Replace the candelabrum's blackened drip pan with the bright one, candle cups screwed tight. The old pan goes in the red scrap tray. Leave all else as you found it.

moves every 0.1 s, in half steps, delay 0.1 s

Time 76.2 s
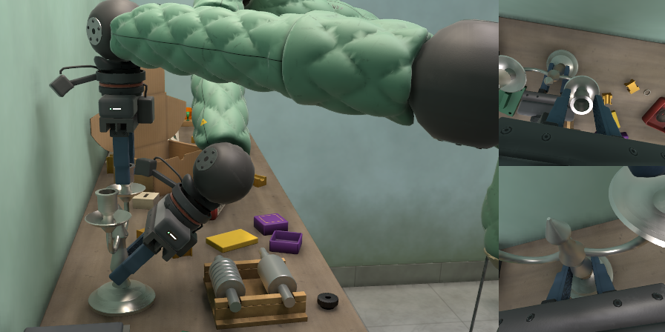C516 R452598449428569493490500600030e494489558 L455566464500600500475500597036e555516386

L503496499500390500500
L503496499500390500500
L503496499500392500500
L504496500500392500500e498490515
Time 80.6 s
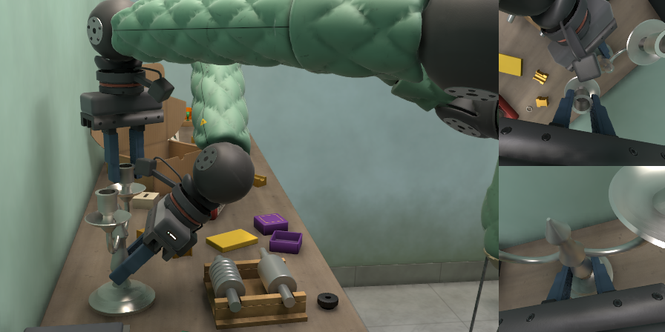C516 R452598449428569493491500600030e494489558 L454566465500600499410500456026e556507388

L504496498500610500500
L504496498500606500500
L504496498500608500500
L504496498500610500500
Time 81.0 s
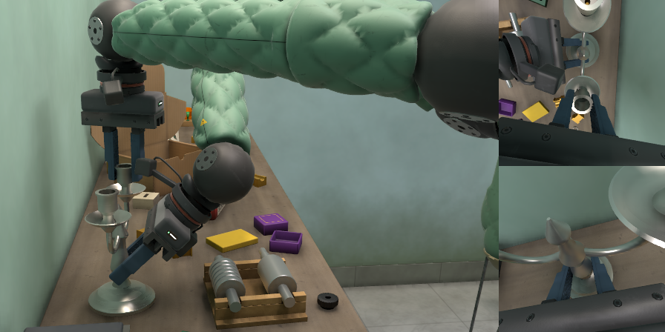C516 R452598449428569493490500600030e494489558 L454566464499600499407500538026e555512387

L504496498501610498500
L504496498501610498500
L503498499500608500500
L503498499500610500500e490522513
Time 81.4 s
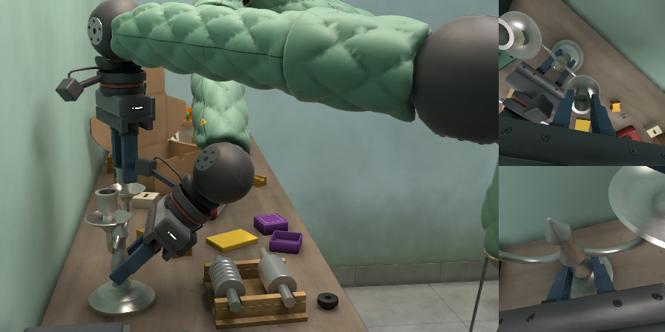C516 R452598449428569493490500600030e494489558 L455566464500600500465500594026e555516386

L503496499500610500500
L503498499500602500500
L503496499500564500500
hold
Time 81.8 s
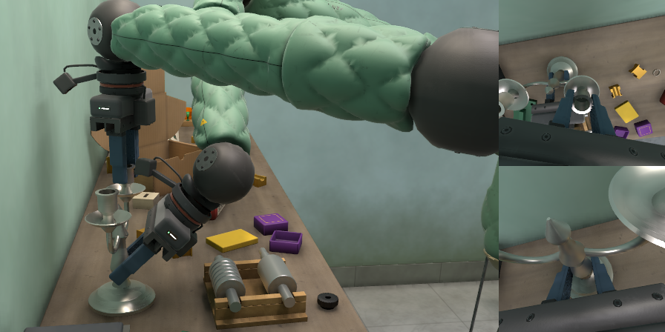C516 R452598449428569493490500600030e494489558 L455566464500600500533500594026e554518386

hold
L503496499500500500500
hold
L503496499500498500510
L503496499500494500500
L503496499500486500500
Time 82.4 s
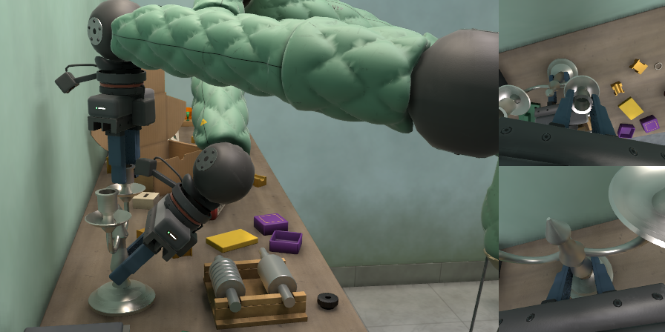C516 R452598449428569493490500600030e494489558 L455566464500600500533500594026e554518386

L503496499500470500500
L504498500500450500500
L504498500500426500500
L503496499500404500500
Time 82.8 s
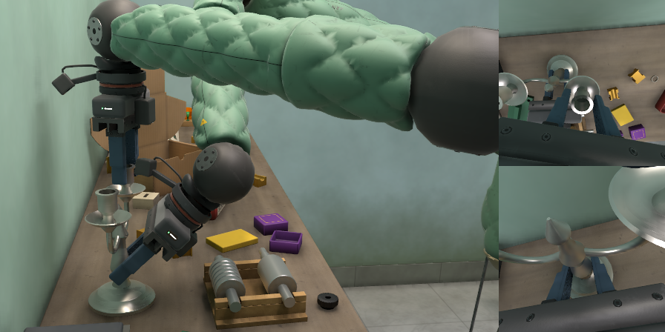C516 R452598449428569493490500600030e494489558 L455567464500600500504500600036e555517386

L503494499500394500500
L503496499500392500500e496492516
L503496499500394500500
L504496500500392500500
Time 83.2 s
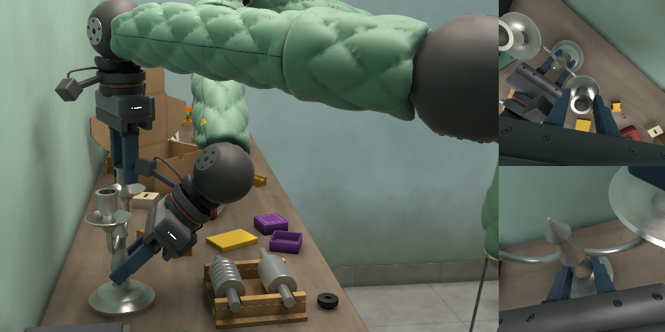C516 R452598449428569493490500600030e494489558 L454567464500600500432500573036e555513387

L504496500499392502500
L503496499499394502500
L503496499502392501500
L503498499502394501500e496492516
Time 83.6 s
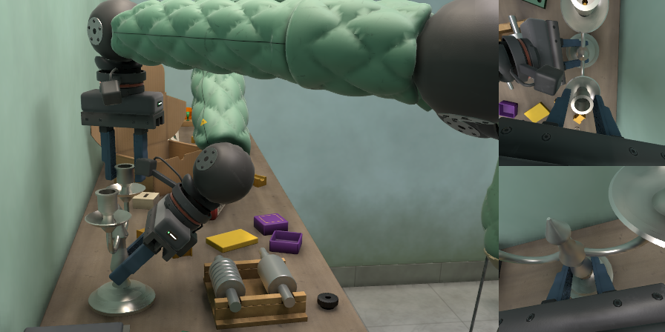C516 R452598449428569493490500600030e494489558 L454566464500600499400500500036e556510387

L503498499500392500500
L504494500500392500500
L504496500500392500500
L503496499500398500500
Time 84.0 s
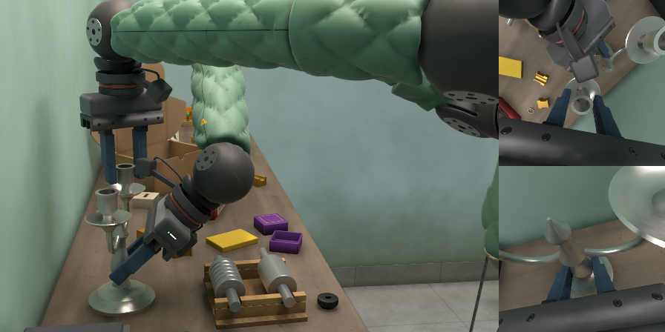C516 R452598449428569493490500600030e494489558 L455567464500600500432500426036e557505389

L503496499500414500500
L503496499499442502488
hold
L504496500500504500500
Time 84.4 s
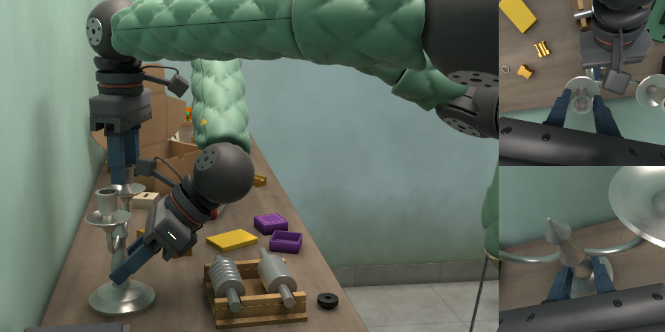C516 R452598449428569493490500600030e494489558 L454567464500600500482500402027e557502390

L504496500500530500500
L504496500500550500500
L504496500500576500497e488526509
L504496500500596500500
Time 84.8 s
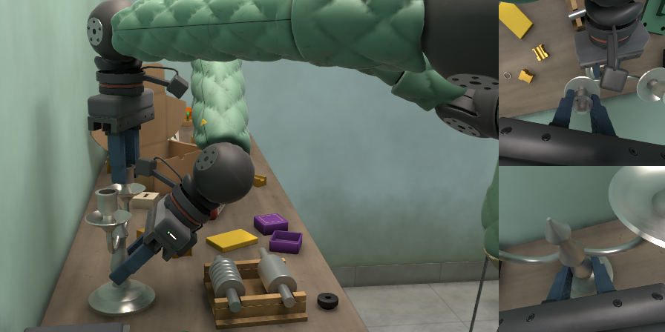C516 R452598449428569493490500600030e494489558 L454567464500600500455500411026e557504389

L503496499500604500500
L503496499500608500500
L503496499500608500500
L504496500500608500500
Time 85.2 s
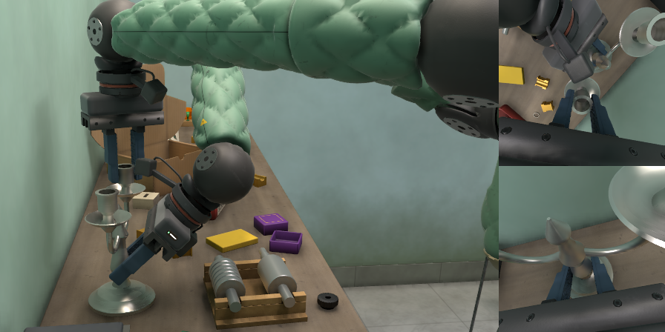C516 R452598449428569493490500600030e494489558 L454567464500600500405500470026e556509388

L504496500500606500500
L503496499500602500500
L503496499500584500500
L503496499500560500500e491518511
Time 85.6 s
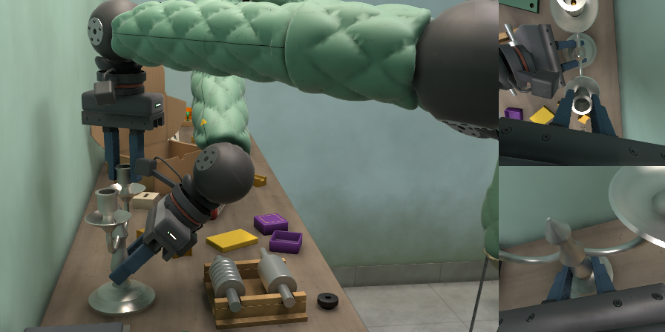C516 R452598449428569493490500600030e494489558 L454567464500600500411500546026e555513386

L504496500500532500500
hold
hold
L503496499500496500510
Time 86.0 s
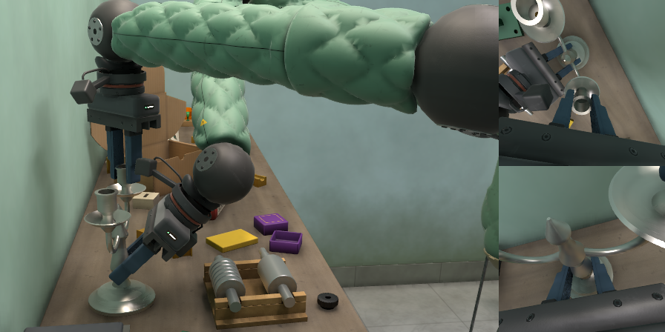C516 R452598449428569494491500600030e494489558 L454567464499600499422500563026e555513386

L504496500500488500500
L504496500500470500500
L503496499500450500500
L503496499500424500500
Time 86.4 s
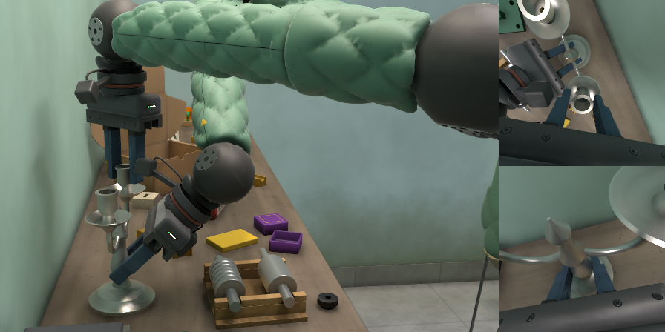C516 R452598449428569493490500600030e494489558 L455566464500600499413500549036e555512387

L503498499500404500500
L504498500502396501500
L504496500502394501500e495490518
L503496499500392500500
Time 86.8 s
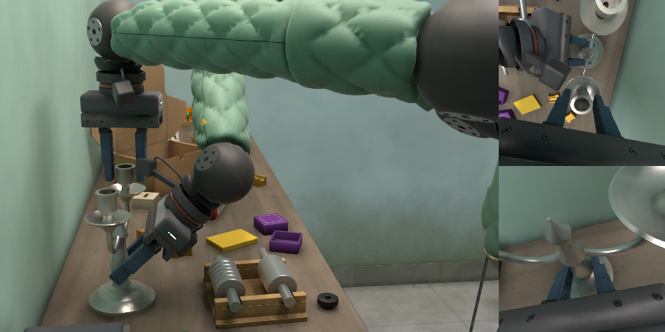C516 R452598449428569493490500600030e494489558 L455567465500600500402500478036e556509388

L503494499500394500500
L504498500500394500500
L504496500499398502500
L504496500500416500500
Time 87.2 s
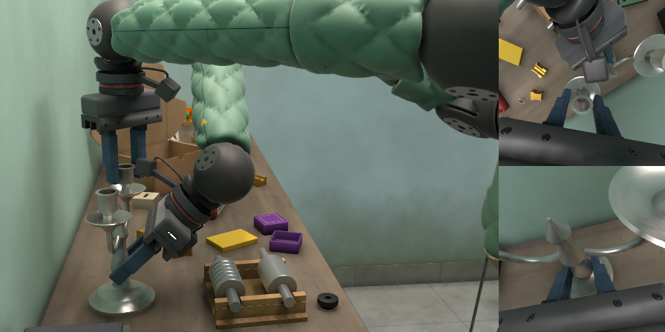C516 R453598449428569493490500600030e494489558 L455567465500600500449500414036e557504389

L503496499500440500488
hold
L503496499500504500500
L504496500500530500500
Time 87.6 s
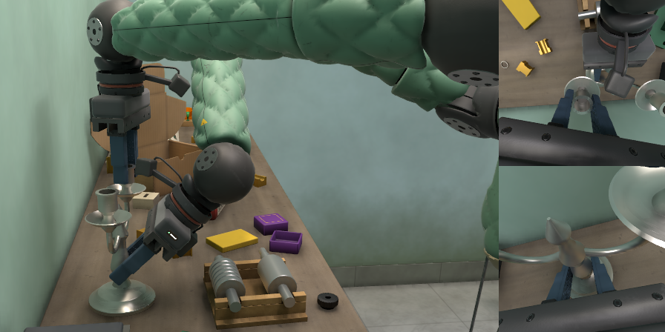C516 R453598449428569493490500600030e494489558 L455567464501600500482500402026e557503390

L504496500500552500500
L502496501500578500496e491524508
L502498501500598500500
L504498500502608501500
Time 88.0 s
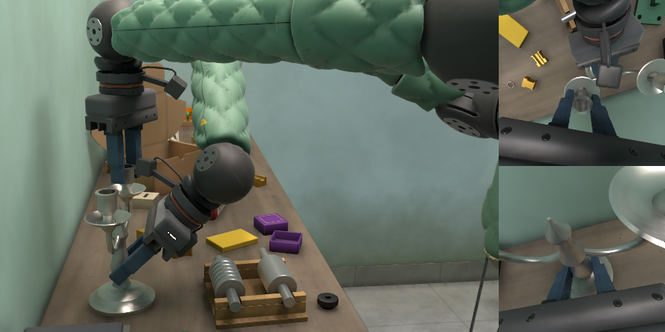C516 R453598449428569493491500600030e494489558 L454567464501600499440500420027e557505389

L504498500500610500500
L503498499500610500500
L503498499500608500500
L503498499502608501500
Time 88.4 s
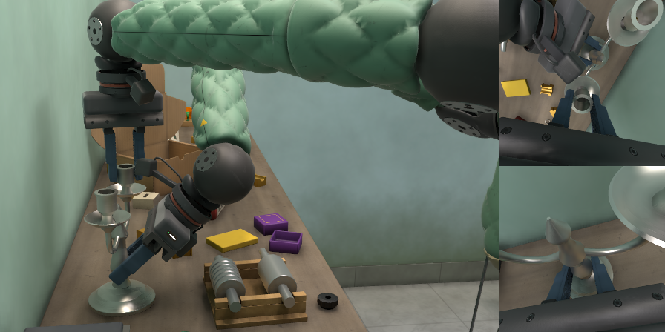C516 R452598449428569494491500600030e494489558 L455567465500600499401500489027e556510387

L503498499500604500500
L503498499500586500500
L501498498500564500500
L502498497500536500500
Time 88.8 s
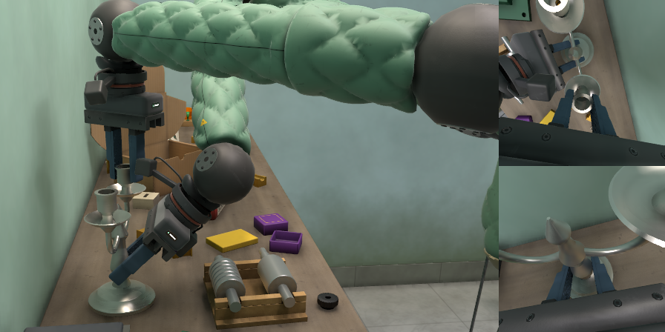C516 R452598449428569493491500600030e494489558 L455567465500600500416500555027e555514387

hold
hold
L503498499500502500520
hold
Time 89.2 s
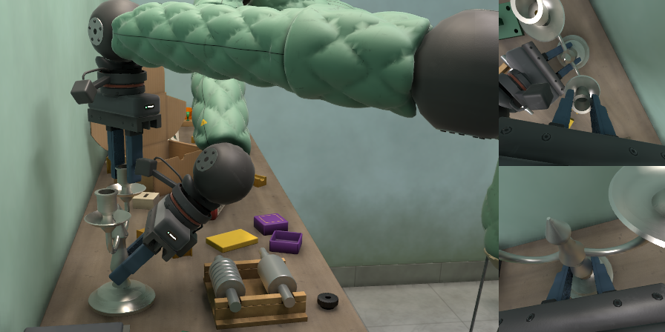C516 R452598449428569493491500600030e494489558 L455567465500600500422500563026e555514386

hold
L503496499
L503490499
L504464498500498500500
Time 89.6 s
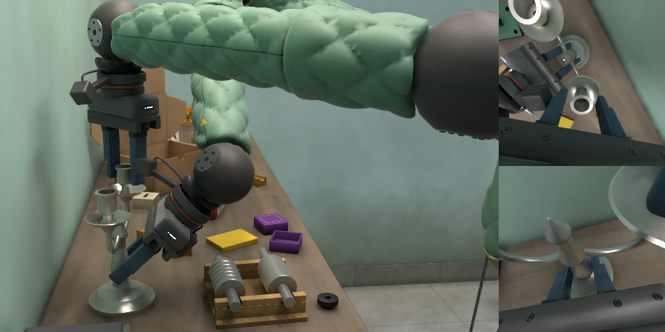C516 R452598449428569493491500600030e494489558 L455567465500600500423500563046e555514387

L503440490500490500500e501476514
L504448456500456500500
L505470420500422500500
L503488398502406501500
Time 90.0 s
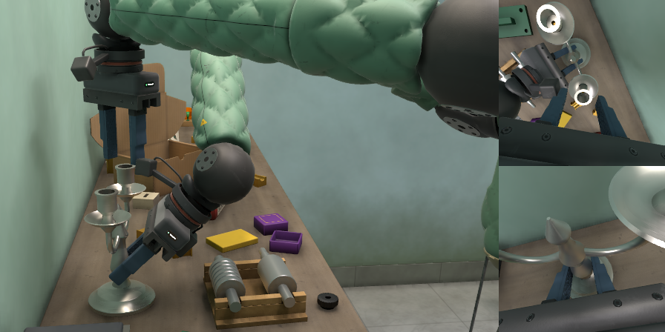C516 R452598449428569493491500600030e493489558 L455557458500600499410501543046e559508382

L502496400499402502500
L502510411500412500500
L503522430500428500497
L503538458500458500497
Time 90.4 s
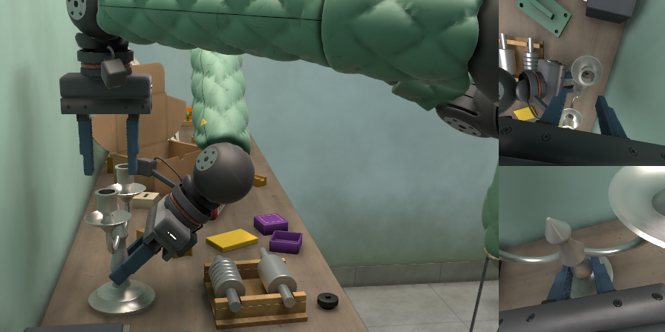C516 R452598449428569493490500600030e494489558 L455559437500600500403500476046e564507371

L503544488500488500497
L503526499
L503506502
hold
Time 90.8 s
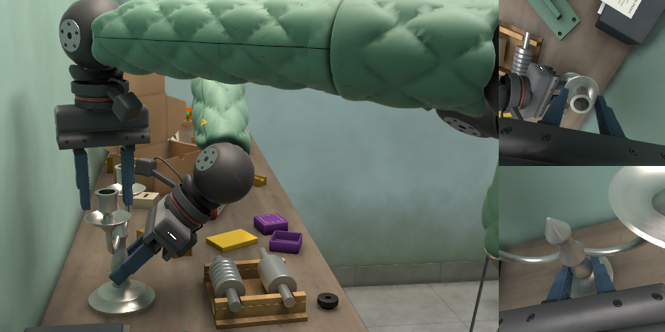C516 R452598449428569493490500600030e494489558 L454566434500600500407500464043e564510370

hold
hold
L503496499
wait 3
L502496501500500500481
hold
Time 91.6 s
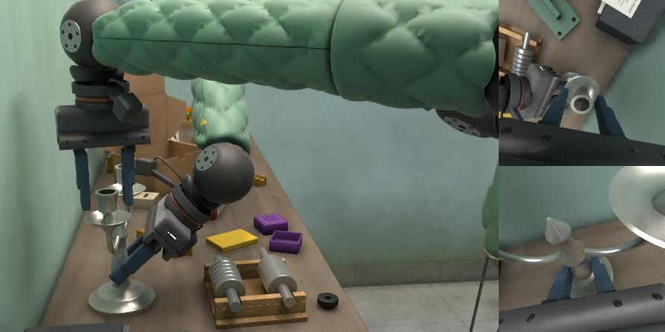C516 R452598449428569493490500600030e494489558 L454566434500600500406500465043e564510370

hold
hold
L504496498500504500497
L504496498500530500500e491512511
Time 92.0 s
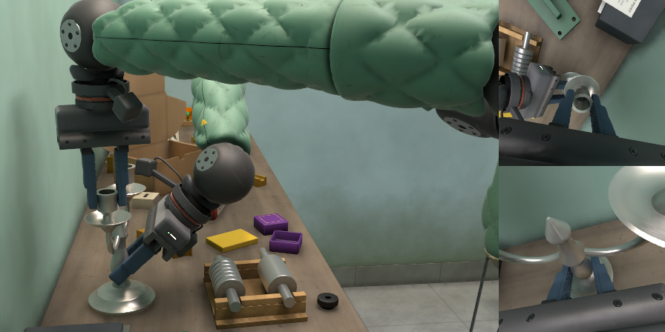C516 R452598449428569493490500600030e494489558 L454566434500600500406500465026e564510370

L504498498500560500500
L503498499500586500500
L503496499500600500500
L503498499500596500500
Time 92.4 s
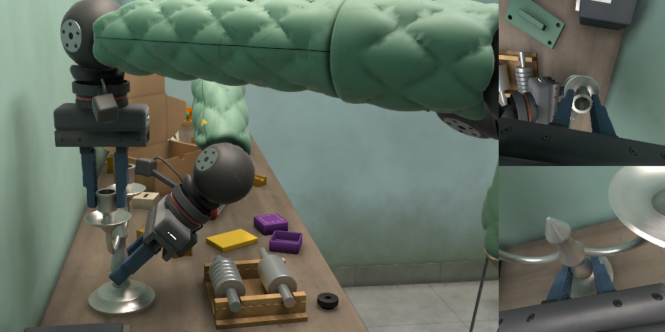C516 R452598449428569493491500600030e494489558 L454566434500600500401500514026e564512369

L503498499500578500500
L503496502500546500505
hold
L503496499500504500500
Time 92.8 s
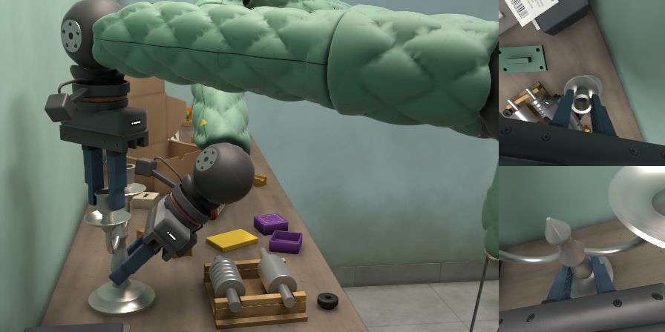C516 R452598449428569493491500600030e494489558 L454566434500600500418500557026e564514369

hold
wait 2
R503496499500498500518 L503496499500502500518
hold
hold
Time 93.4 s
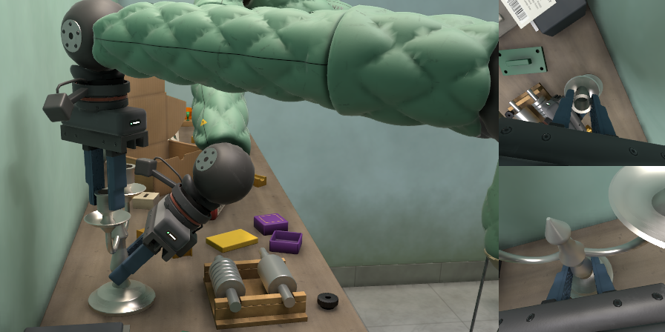C516 R452598449428569493491500600046e494489558 L454566434500600500418500557041e564514369

hold
R509490501500498500504 L504490500500500500505
R522478501 L504474500
R537464503500500500507 L504454500500500500509
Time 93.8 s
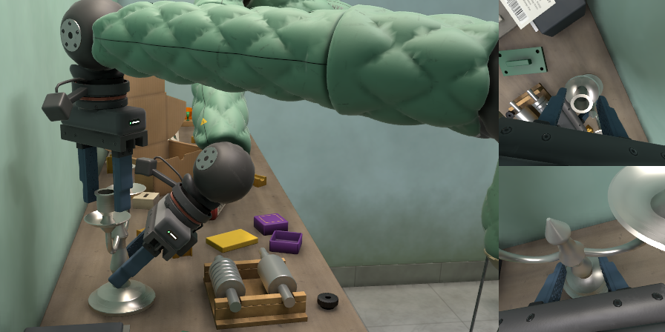C516 R453597449428569493490500599052e494488559 L454565434500600500418500557049e564513369

R548452505 L504438500e494478522
R554444506500500500508 L503430499502500501508
R557444505 L503428499
R549454503502500501503 L503440499500500500504
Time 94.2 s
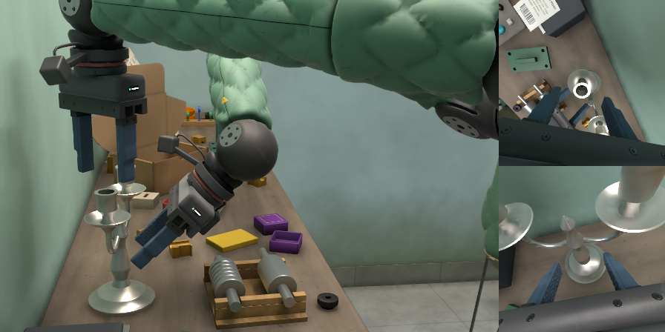C516 R464587450428569492490501599067e499481563 L455552434500600500418500557066e565506371

R537466500 L501456498
R522478501 L502472497
L503486499
R504494500
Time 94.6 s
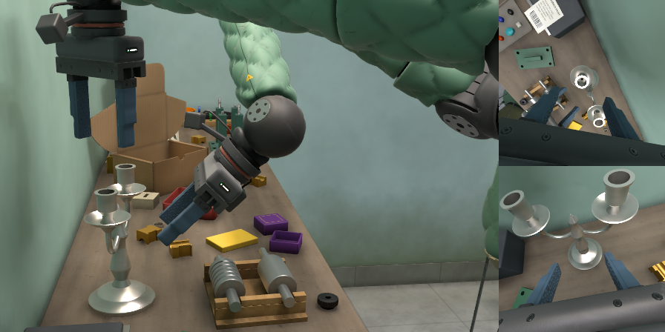C516 R470581451428569493490500599070e501478563 L454544434500600500418500557070e565503373

L503496499
hold
hold
hold
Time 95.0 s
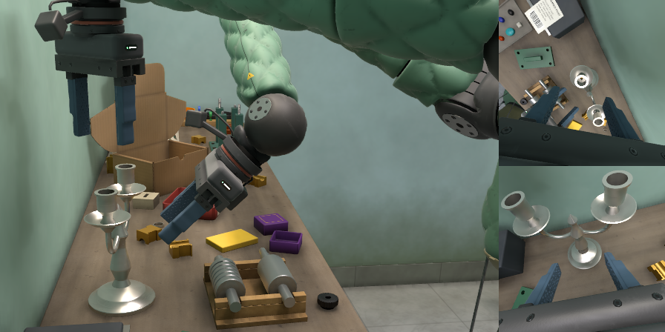C516 R470581451428569493490500599070e501478563 L454544434500600500418500558070e565503373

hold
hold
hold
hold
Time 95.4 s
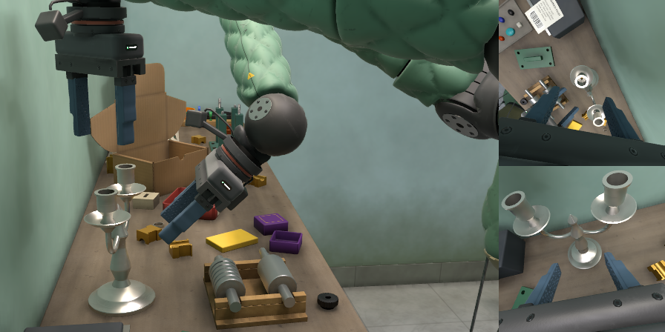C516 R470581451428569493490500599070e501478563 L454544434500600500418500558070e565503373

done
